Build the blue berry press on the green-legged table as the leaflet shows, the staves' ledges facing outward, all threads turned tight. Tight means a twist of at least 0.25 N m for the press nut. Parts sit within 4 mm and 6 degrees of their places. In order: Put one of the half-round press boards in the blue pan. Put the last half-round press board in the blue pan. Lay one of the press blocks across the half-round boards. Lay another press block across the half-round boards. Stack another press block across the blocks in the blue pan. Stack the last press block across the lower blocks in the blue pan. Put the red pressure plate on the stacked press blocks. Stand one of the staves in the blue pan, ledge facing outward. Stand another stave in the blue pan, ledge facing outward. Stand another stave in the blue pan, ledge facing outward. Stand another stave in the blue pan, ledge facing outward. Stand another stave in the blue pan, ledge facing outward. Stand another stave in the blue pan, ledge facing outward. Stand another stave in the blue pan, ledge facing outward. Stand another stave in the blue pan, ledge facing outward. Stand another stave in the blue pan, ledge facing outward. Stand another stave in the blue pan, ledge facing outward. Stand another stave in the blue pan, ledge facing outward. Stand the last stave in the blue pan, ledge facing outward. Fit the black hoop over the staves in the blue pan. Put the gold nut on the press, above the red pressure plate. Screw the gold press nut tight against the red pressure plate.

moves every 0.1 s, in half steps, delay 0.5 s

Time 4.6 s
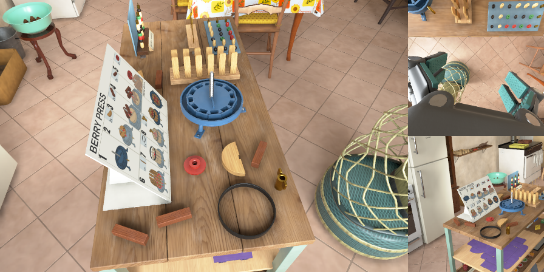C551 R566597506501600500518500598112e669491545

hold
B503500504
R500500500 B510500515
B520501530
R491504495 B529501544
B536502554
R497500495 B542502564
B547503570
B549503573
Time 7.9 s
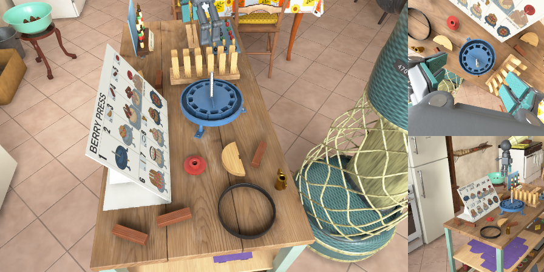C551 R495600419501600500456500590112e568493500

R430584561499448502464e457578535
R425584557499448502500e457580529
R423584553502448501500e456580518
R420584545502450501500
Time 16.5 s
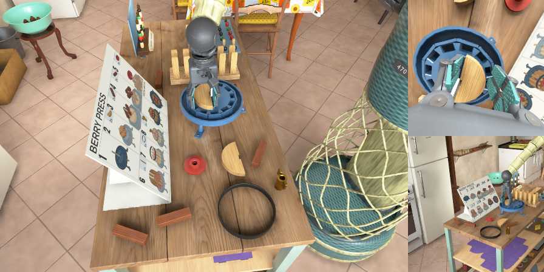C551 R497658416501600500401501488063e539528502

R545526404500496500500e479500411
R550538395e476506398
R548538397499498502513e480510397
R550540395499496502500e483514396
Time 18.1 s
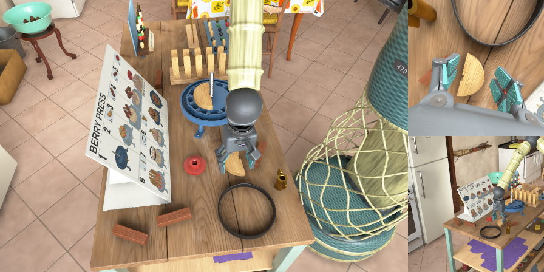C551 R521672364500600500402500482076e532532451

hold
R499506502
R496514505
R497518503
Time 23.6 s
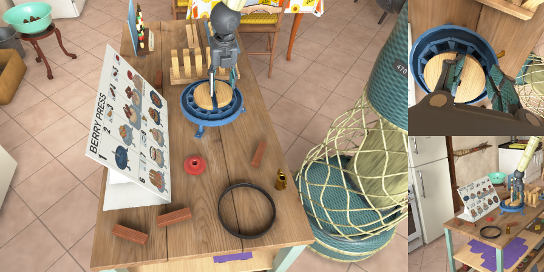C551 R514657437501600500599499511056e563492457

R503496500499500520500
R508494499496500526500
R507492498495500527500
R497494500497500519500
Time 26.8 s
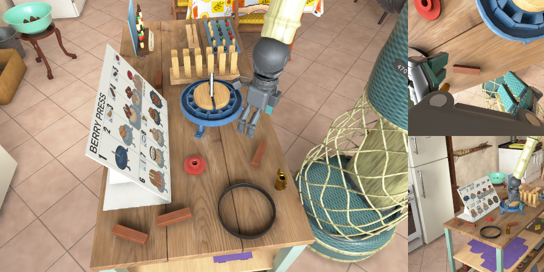C551 R537658387498600498555503584110e570492431

R501510498
R500506500
hold
hold
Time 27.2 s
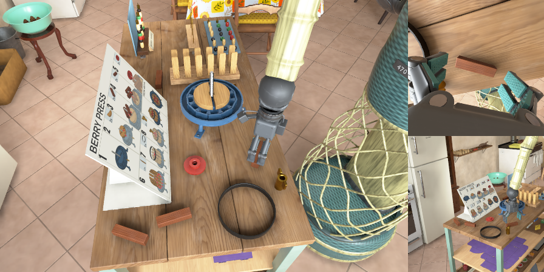C551 R542673378500600501541500591110e564503417

hold
hold
R500506503
R499514504
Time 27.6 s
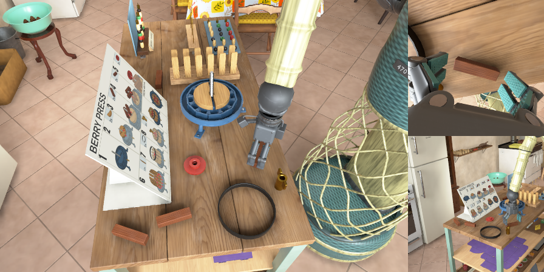C551 R542676377500600500541500591110e563506414

R499516502
R499516502
R499512502
R500506500
R501502498
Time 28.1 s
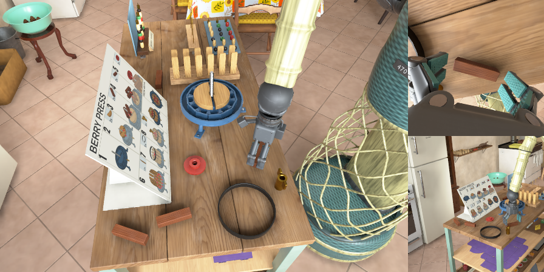C551 R542677378500600500541500591110e563506414

R501502498500500500474
R500500500
hold
hold
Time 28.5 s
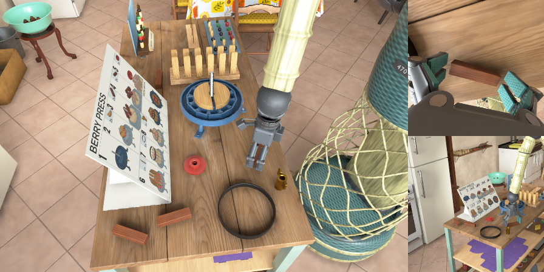C551 R541680378500600500541500591110e562509412

hold
hold
R500484500
R497466503500504500500
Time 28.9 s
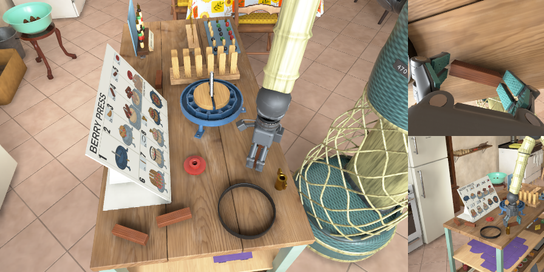C551 R541680378500600500541500591096e562509412

R486442517500514500500
R470426535500524500500e509450573
R449428557500540500500
R435442573500552497500
R428448578500558497500
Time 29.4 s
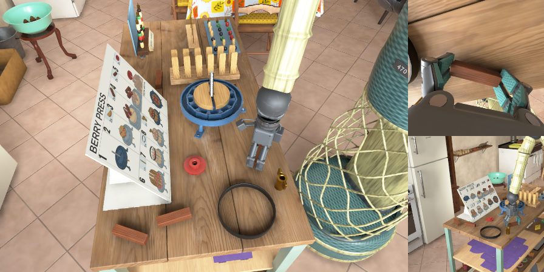C551 R541679378500600500541500591093e562508413

R426448581500560500500
R426448581502560501500e513474556
R428448578502558501500e511478552
R432452574503554500500
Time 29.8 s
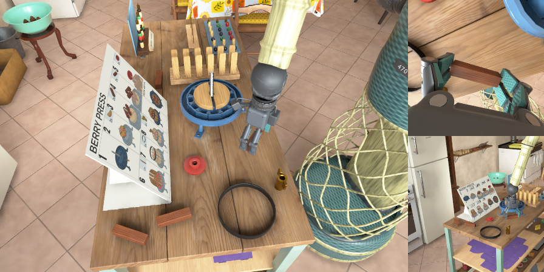C551 R535666385499600500557500582093e565498426

R439458566501548498500
R457476547500536500500
R473492529502524501500
R487506515502512501500
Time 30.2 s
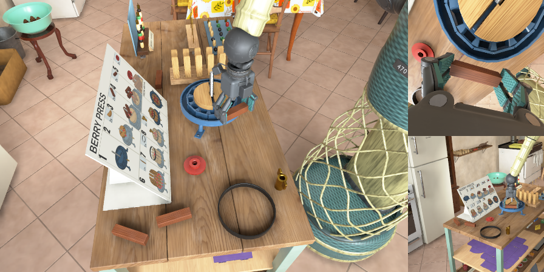C551 R519654403501600500587500550093e565492442

R496510502
R500510500
R500506500
hold
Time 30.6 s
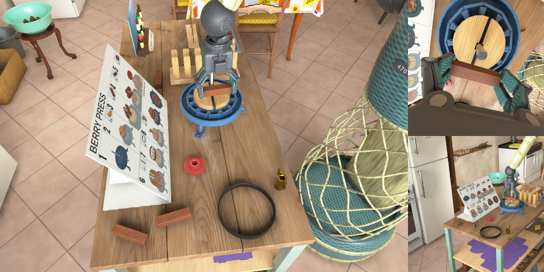C551 R507646417502600499599499516093e567490450

hold
R501500498
hold
hold
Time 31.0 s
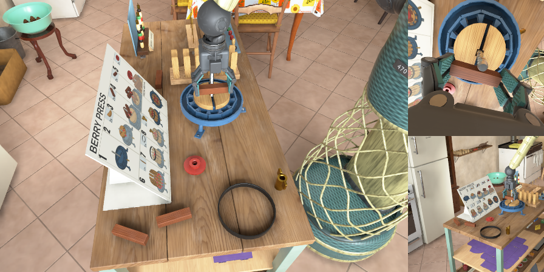C551 R505648419501600500599499511093e566491449

hold
R502510504
R501522508
R501530508
R499530507
R500526503e483516496
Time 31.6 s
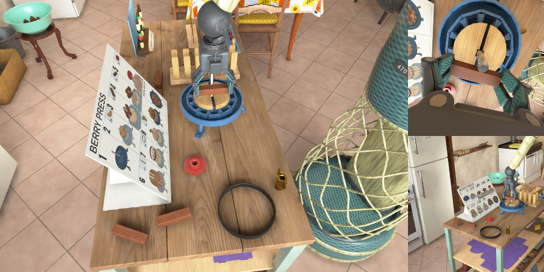C551 R505648418501600500599499511093e565491448

R500522500502500501510e487514497
R501512498502500501508e493508496
Re497502497
hold
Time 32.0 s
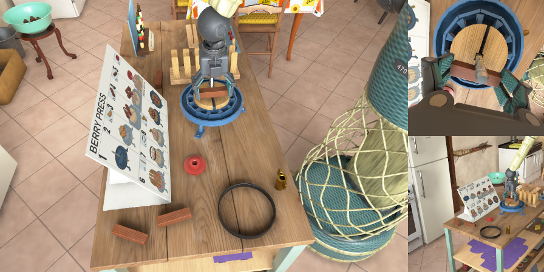C551 R505653420501600500599499511093e563493448

hold
hold
R500484500
R498466496
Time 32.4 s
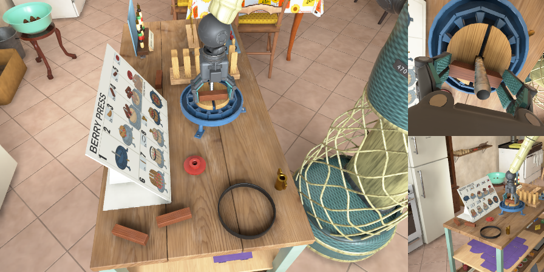C551 R505657420501600501599499511101e560496447

R494450476500498500500
R489448448500496500500
R476468414500494500500
R470494390500494500500
R468508381500494500500e480538433
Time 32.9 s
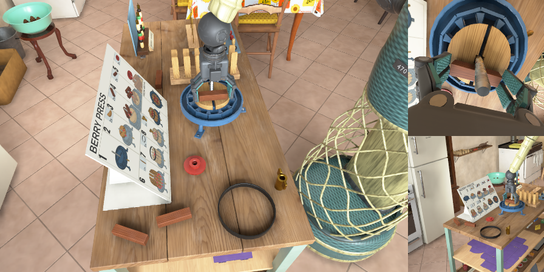C551 R505655420501600501599499511101e561495447

R468510381500492500500
R468508381499492502500
R467508378499494502500
R467508378497494500500e481548439
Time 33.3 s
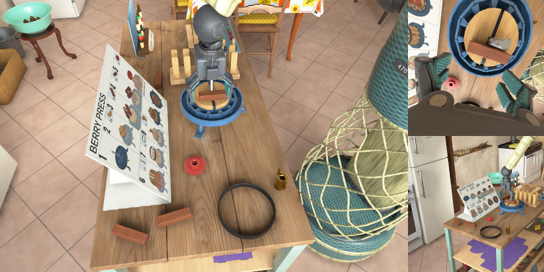C551 R501647407501600501599499514101e565492443

R468508381497492500509e480552443
R465508384499492502500e484556439
R468508381499492502500e485560437
R469508379499494502500e485564437
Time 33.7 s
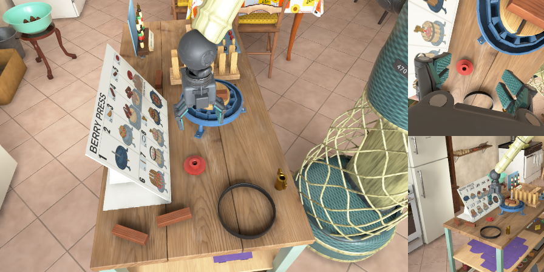C551 R494648381501600501598499519101e561501428

R469512382499494502500
R469528392499494502500
R471550407499494502500
R482578440e471586473
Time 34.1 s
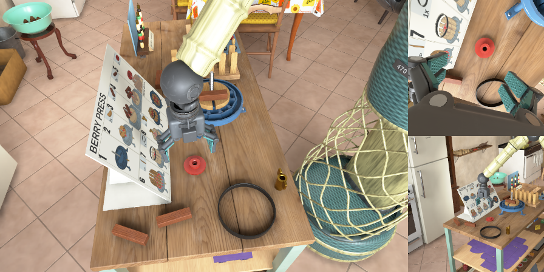C551 R486650356501600501597499525110e557512414

R492592472497498503500e463574494
R495578496e472552502
R499556502
R500534500
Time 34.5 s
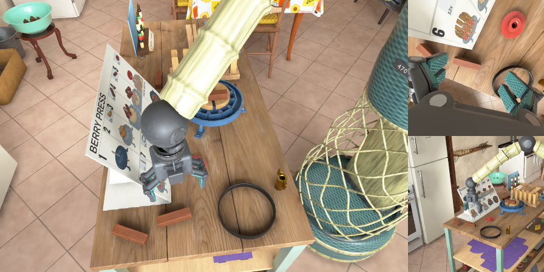C551 R479655331501600501596499529110e554528400

R500522500
R499510502
R500506503
hold
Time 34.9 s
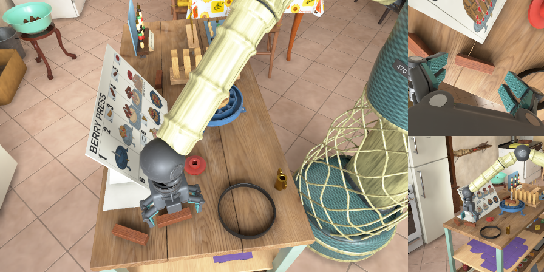C551 R478671325500600500595500531110e548545396

hold
hold
hold
hold
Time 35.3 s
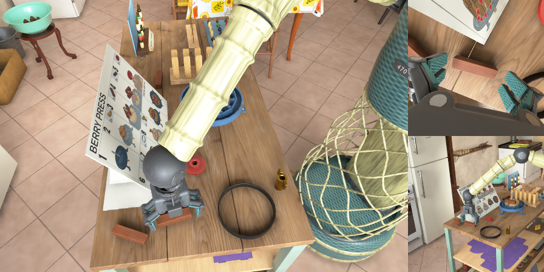C551 R478676325500600500595500531110e547548395

hold
R499500502
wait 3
R499508502
R495514503
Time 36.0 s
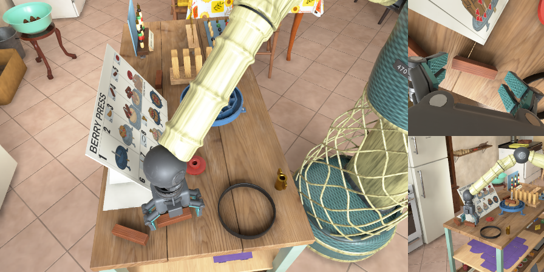C551 R478676325500600500595500531110e547548395

R495520503
R497518503
R502514501
R500508500
hold
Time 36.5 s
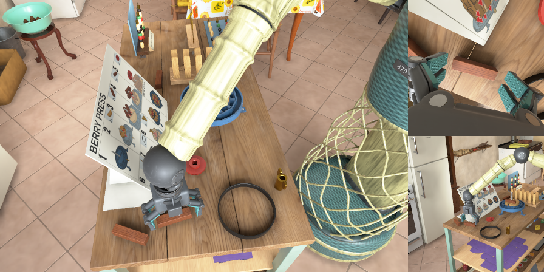C551 R477677326500600500595500531110e546548395

hold
R500500500500500500474
hold
hold
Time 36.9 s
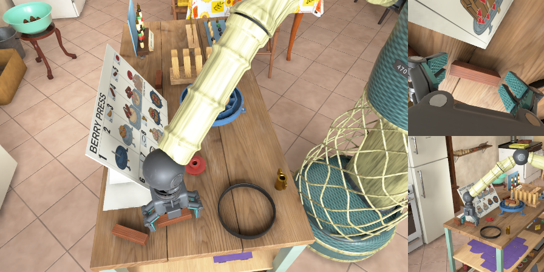C551 R477680326500600500595500531110e546551395

hold
hold
hold
hold
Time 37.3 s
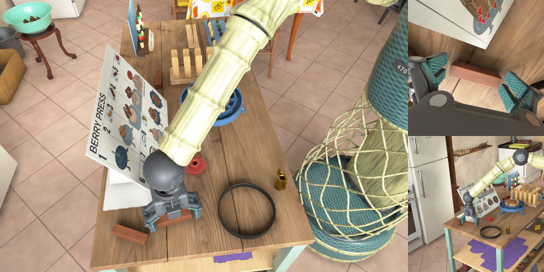C551 R476681326500600500595500531110e545552395

hold
R500482500
R500460500
R500424500
R503398503
R502380510501502498500e518424528
